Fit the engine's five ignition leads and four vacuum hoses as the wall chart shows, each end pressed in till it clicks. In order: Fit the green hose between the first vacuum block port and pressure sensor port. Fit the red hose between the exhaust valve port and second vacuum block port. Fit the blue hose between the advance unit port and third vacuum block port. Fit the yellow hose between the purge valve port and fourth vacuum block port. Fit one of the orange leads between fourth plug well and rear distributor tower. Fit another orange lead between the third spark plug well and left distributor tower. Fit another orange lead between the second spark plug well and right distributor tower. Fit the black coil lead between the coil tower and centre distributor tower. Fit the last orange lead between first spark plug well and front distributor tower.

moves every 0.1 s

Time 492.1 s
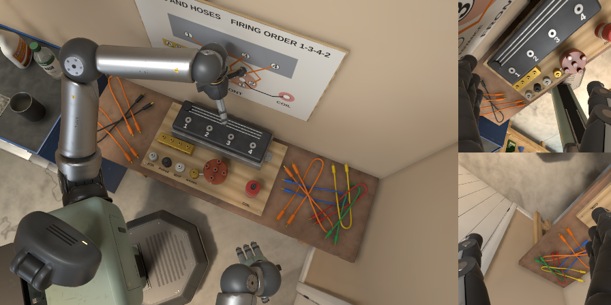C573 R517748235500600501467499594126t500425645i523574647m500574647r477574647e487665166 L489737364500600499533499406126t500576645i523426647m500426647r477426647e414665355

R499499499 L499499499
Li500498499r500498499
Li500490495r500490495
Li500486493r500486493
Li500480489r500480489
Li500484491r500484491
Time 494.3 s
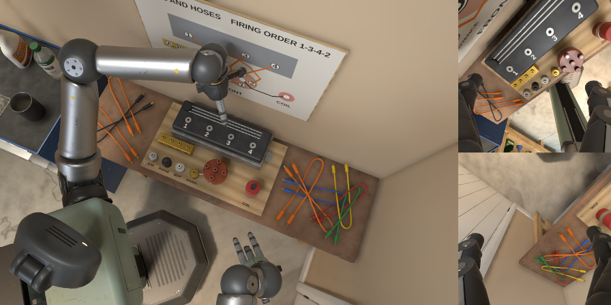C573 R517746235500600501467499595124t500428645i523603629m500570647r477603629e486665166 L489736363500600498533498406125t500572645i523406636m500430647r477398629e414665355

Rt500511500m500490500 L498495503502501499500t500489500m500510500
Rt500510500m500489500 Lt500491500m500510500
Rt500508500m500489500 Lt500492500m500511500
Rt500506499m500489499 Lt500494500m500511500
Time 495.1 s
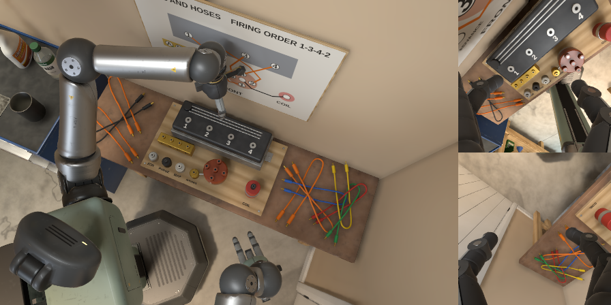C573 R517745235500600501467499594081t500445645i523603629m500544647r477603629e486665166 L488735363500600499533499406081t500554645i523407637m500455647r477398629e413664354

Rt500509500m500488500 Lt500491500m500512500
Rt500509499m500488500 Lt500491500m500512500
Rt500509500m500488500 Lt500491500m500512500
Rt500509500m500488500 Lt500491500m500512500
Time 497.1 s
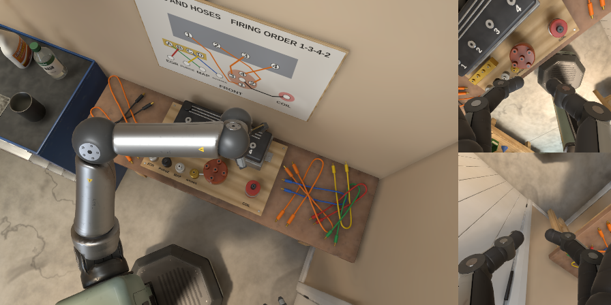C573 R538745193500600500462500593025t500477644i523599632m500520647r477599632e510664122 L503735320501600499537499407026t500523645i523397629m500479647r477398629e428664306

Ri500502498r500502498 L500498496500500500500
hold
Ri500502498r500502498
Ri500505496r500505496
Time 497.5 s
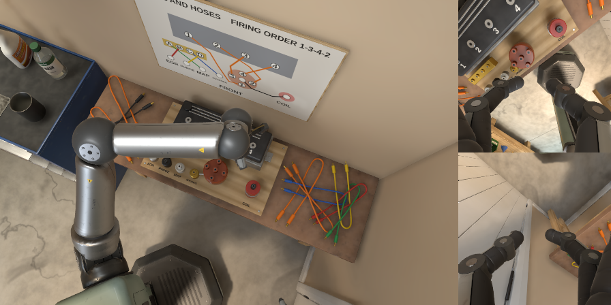C573 R538745192500600501462499593026t500477645i523597634m500521647r477597634e510665122 L503735319500600499537499407026t500523645i523397629m500479647r477398629e429664306

hold
hold
hold
Ri500502498r500502498 L499498499
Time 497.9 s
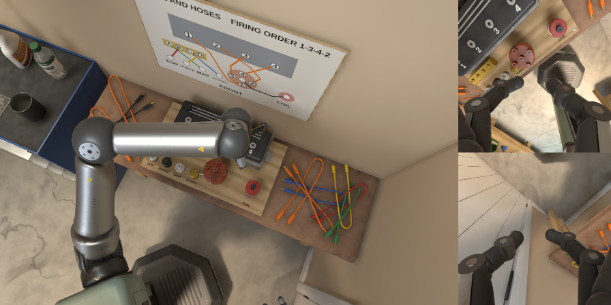C573 R538745192500600501462499593026t500477645i523601630m500521647r477601630e510665122 L503735319501600499537499407026t500523645i523397629m500479647r477398629e429664306

L497497501500498499500
L495495504500496498500
Ri500502498r500502498 L493494507500494497500
Ri500503497r500503497 L492492510500492496500e489499502
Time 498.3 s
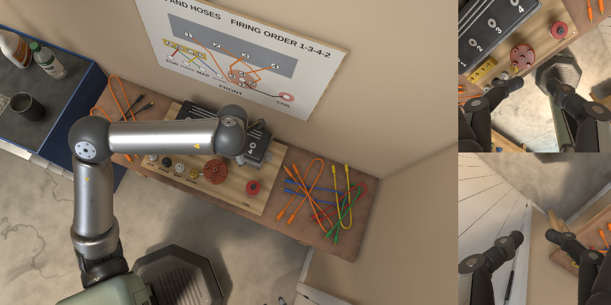C573 R538745192500600501462499593026t500477645i523600631m500521647r477600631e510665122 L502733321503600499542498409026t500523645i523397629m500479647r477398629e426665307

L490490512500490496500e486498501
L488489513499489495500e483499503
L487488514499487494500e479501505
L485488516498485493500e476502505
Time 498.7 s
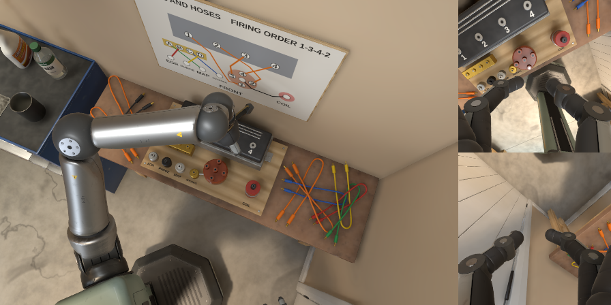C573 R538745192500600501462499593026t500477645i523601631m500521647r477601631e510664122 L497729327511599499557493418026t500523645i523397629m500479647r477398629e417664308

L483488517497484492500e474504505
L482488517497483492500e472506506
L481489517496482491500e471508507
L481490517494482491500e469510507
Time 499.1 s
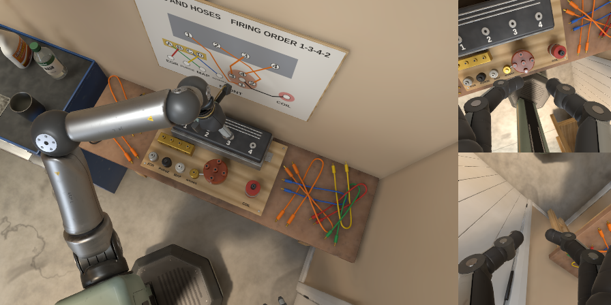C573 R538745192500600501462499593026t500477645i523601631m500521647r477601631e510665122 L490724335523597498574481436026t500523645i523397629m500479647r477398629e403667311

L481492517493481490500e469513507
L482493515492480490500e468516508
L483495513490480489500e468520509
L485497512488480489500e469523509
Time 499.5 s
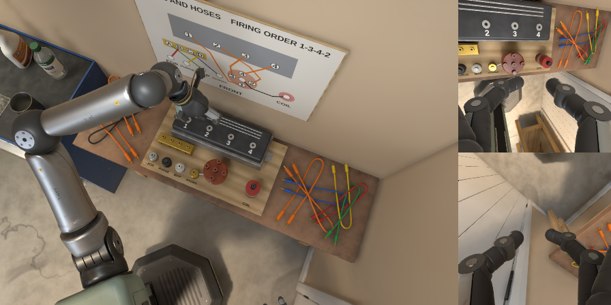C573 R538745192500600501462499593026t500477645i523601631m500521647r477601631e510665122 L483721342539592495585462463026t500523645i523397629m500479647r477398629e388674314

L487500510487480489500e471526510
L490501507486481489500e474529510
L494502504484483489500e477532511
L499503501482484489500e481534511
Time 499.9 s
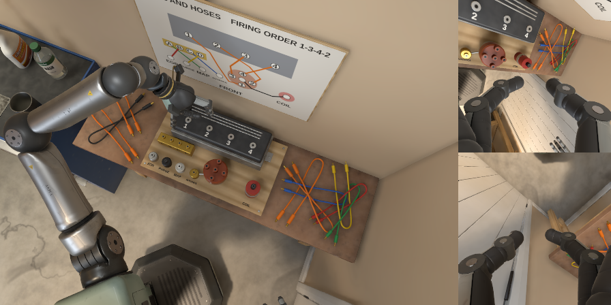C573 R538745192500600501462499593026t500477645i523601631m500521647r477601631e511665122 L479722346556582489583444498026t500523645i523397629m500479647r477398629e376687319

L503503498482485490500e486535512
L507504495481486491500e491536512
L512503491480488491500e496538513
L516503488479490492500e501537513
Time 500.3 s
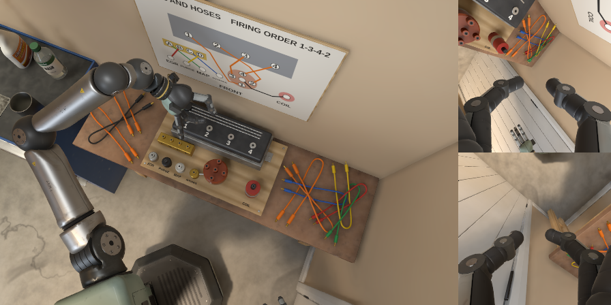C573 R538745192500600501462499593026t500477645i523601631m500521647r477601631e511665122 L483723344570569480571437532026t500523645i523397629m500479647r477398629e371703324

L520503485479491494500e506534513
L523504482480492496500
L525508481481494498500e515530513
L526515481481494501500e519527512
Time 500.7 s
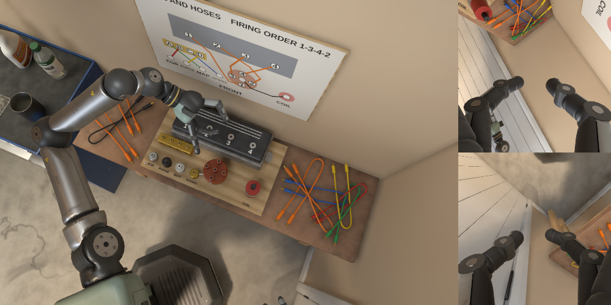C573 R538745192500600501462499593026t500477645i523601631m500521647r477601631e511664122 L493726338577557470562447558026t500523645i523397629m500479647r477398629e375717329

L527520480483494503500e521523511
L528522479485495505500
L528521476486496506500e526518510
Re501500502 L529520473488496507500e528512509
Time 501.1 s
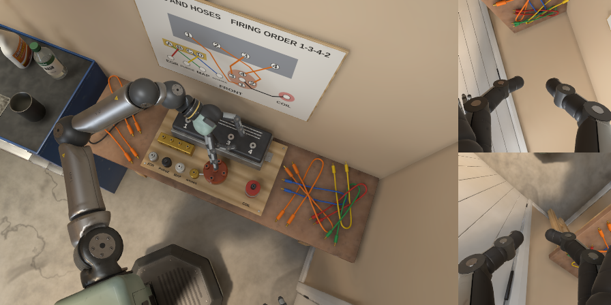C573 R538745192500600501462499593026t500477645i523601631m500521647r477601631e510664122 L506735329575554462560468573026t500523645i523397629m500479647r477398629e385726334

L528516471490497508500e529507507
L529513468491497508500e532505508
L527512468493497508500e529500507
L523511470495497508500e528497504
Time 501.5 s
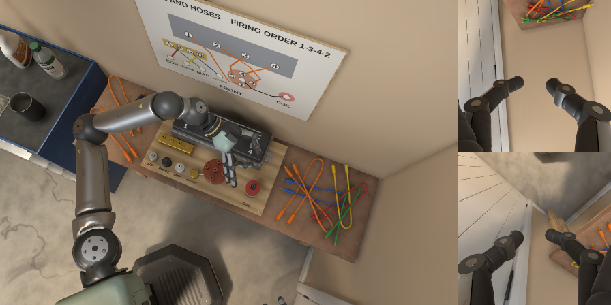C573 R538745192500600501462499593026t500477645i523601631m500521647r477601631e510665122 L518742317571557458559485579026t500523645i523397629m500479647r477398629e397728337

L521508470496497508500e529494502
L518508472497497507500e525492501
L516506474498497507500e524490501
L514506476499497507500e523488500
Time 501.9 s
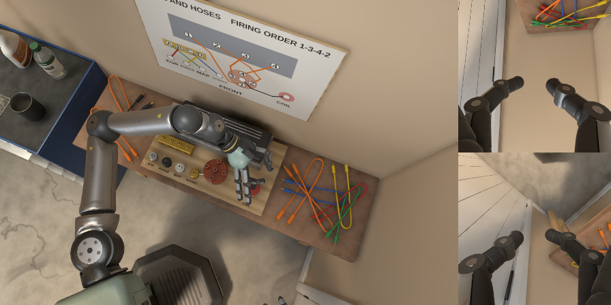C573 R538745192500600500462499593026t500477645i523601631m500521647r477601631e511664122 L526746305566563458557496582026t500523645i523397629m500479647r477398629e408725337

L512505479500497506500e521488499
L510504482501496505500e518487498
L508504484501496505500e517489498
L507503486502497504500e516487497
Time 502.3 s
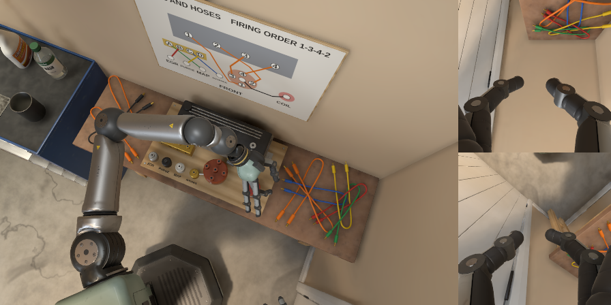C573 R538745192500600501462499593026t500477645i523601631m500521647r477601631e510665122 L531748297562569462552500585026t500523645i523397629m500479647r477398629e415719337

L506502489502497504500e513488498
L504501491502497503500e512489497
L503502492501497503500e509491498
L502502494501497502500e507493498
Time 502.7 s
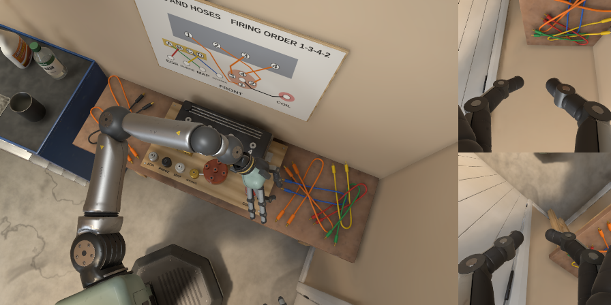C573 R538745192500600501462499593026t500477645i523601631m500521647r477601631e510664122 L534750294560573466548501588026t500523645i523397629m500479647r477398629e420715336

L502501496501498501500e506494498
L501499497501499501500e505494498
L500499498501499501500
hold
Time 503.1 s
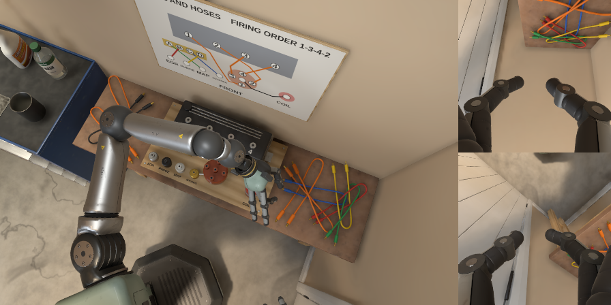C573 R538745192500600501462499593026t500477645i523601631m500521647r477601631e510665122 L534750293559574469546500589026t500523645i523397629m500479647r477398629e421712335

hold
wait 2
L499499498
L498498497
hold
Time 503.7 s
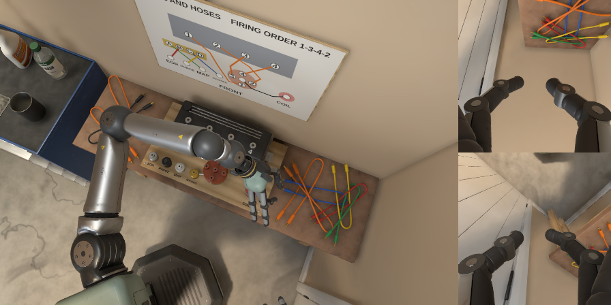C573 R538745192500600501462499593026t500477645i523601631m500521647r477601631e510665122 L534750292559574469546500589026t500523645i523397629m500479647r477398629e421712335

hold
hold
R508507510501489499500
R516515522502477498500
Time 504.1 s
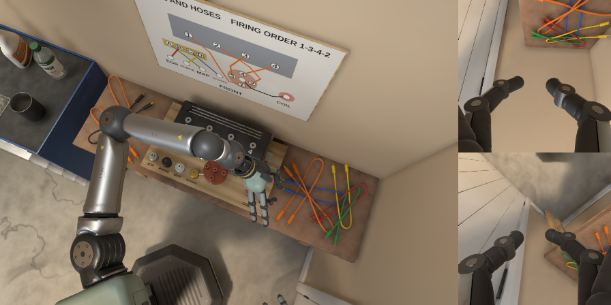C573 R540747195500600501452499588026t500477645i523601631m500521647r477601631e511665123 L534750292559574469546500589026t500523645i523397629m500479647r477398629e421712335

R522519530502468497500 L500500499
R524520532502461496500e510503533
R523520531502458496500e508503532
R521519530502457495500e514510528
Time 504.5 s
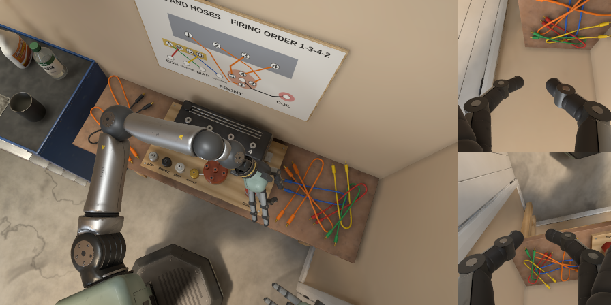C573 R551756210504600505412501548026t500477645i523601631m500521647r477601631e516666136 L534750293559574469546500589026t500523645i523397629m500479647r477398629e421712335

R520518528501457494500e515513525
R520518526501456493500e515516524
R519516525500457493500e511514522
R519516525500457493500e510514523
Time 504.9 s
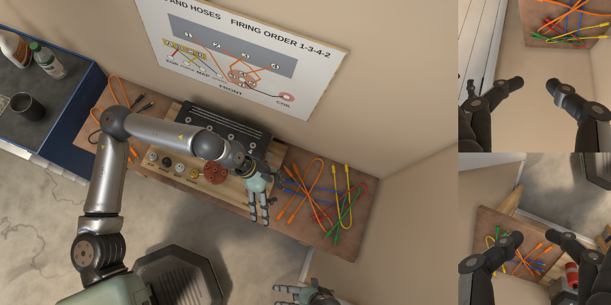C573 R560764222509599509402510485026t500477645i523601631m500521647r477601631e521672147 L534750292559574469546500589026t500523645i523397629m500479647r477398629e421712335

R518516525499457492500e509515523
R518516524499457492500e511518521
R518515524498457491500e510518521
R518516524498458491500e508518522
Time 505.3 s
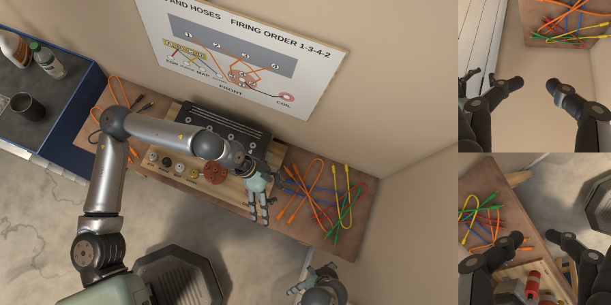C573 R568771233514598513432519429026t500477645i523601631m500521647r477601631e525679156 L534750292559574469546500589026t500523645i523397629m500479647r477398629e421712335

R518516524497458491500e508520523
R518516525497457490500e507520524
R518517525496458489500e506522524
R519519525496458489500e505525525
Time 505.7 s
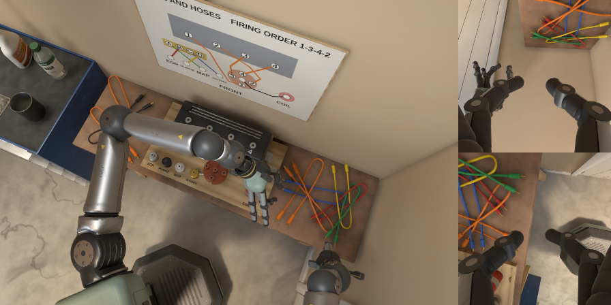C573 R577779245518597518490519402026t500477645i523601631m500521647r477601631e528687166 L534750292559574469546500589026t500523645i523397629m500479647r477398629e421712335

R520519526495459489500e505529526
R521520527495459488500e503530528
R522524530495458487500e501535532
R522527531494460487500e497540536
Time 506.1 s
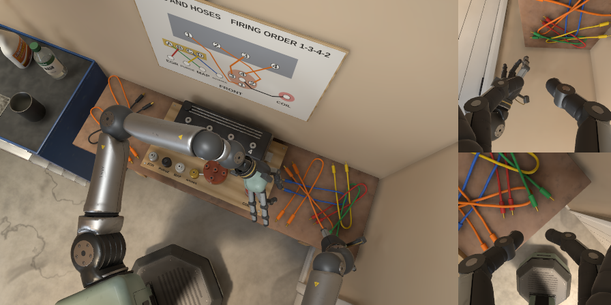C573 R587789257522595522551508414026t500477645i523601631m500521647r477601631e529700178 L534750292559574469546500589026t500523645i523397629m500479647r477398629e421712335

R521532529495468489500e493545540
R518535525496476492500e490550538
R511534514498487495500e493544526
R503530505
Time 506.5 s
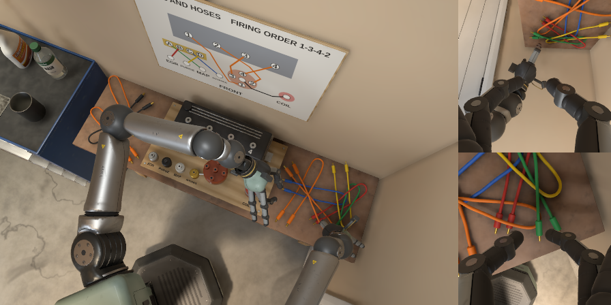C573 R594804267525594524574497433026t500477645i523601631m500521647r477601631e526718192 L534751293559574469546500589026t500523645i523397629m500479647r477398629e421712335

R500518499501500499500
hold
hold
hold
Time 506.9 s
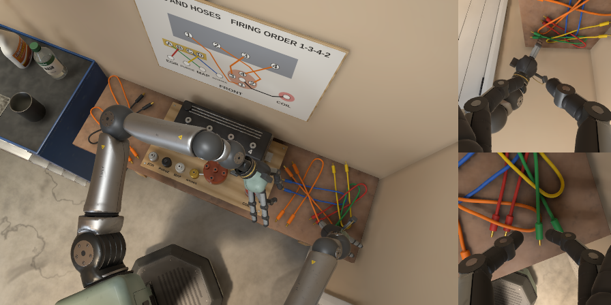C573 R594807267525594524574498433026t500477645i523601631m500521647r477601631e526721193 L534750292559574469546500589026t500523645i523397629m500479647r477398629e421712335

hold
hold
R499499497
R499498496
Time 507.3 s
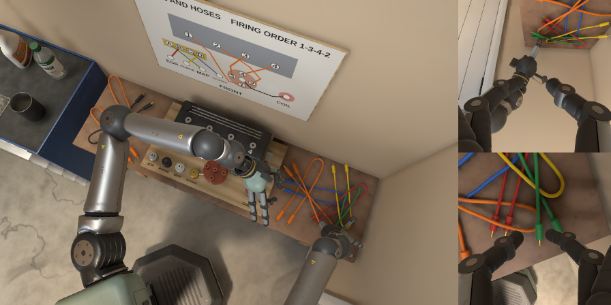C573 R594807267525594524574498433026t500477645i523601631m500521647r477601631e526721192 L534750293559574469546500589026t500523645i523397629m500479647r477398629e421712335

hold
hold
hold
R496509489498501502500i500502498m500499500r500502498
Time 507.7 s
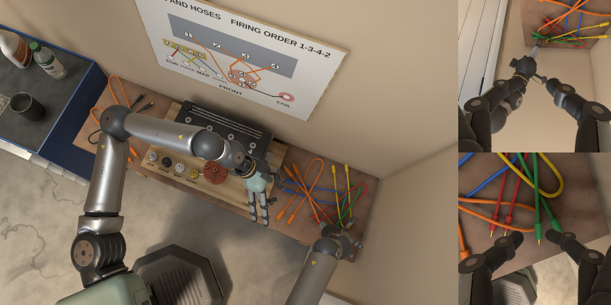C573 R594807266525594524574498433026t500477645i523601631m500521647r477601631e526721192 L534750292559574469546500589026t500523645i523397629m500479647r477398629e421712335

R493518480497501503500t500505499i500501499m500491497r500501499
R494522479496501503500t500501500i500502498m500499500r500502498
R496521483497502503500t500504499i500502498m500494498r500502498
R496520491498501502500t500500501i500504496m500503502r500504496
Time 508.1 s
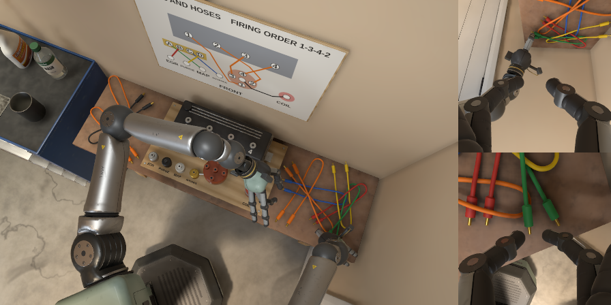C573 R592817259521596519572498431019t500480644i523599632m500516645r477599632e528724190 L534750292559574469546500589026t500523645i523397629m500479647r477398629e421712335

R497518496m500503501
R498514499i500504496r500504496
R498511498i500503498r500503498
R496507501
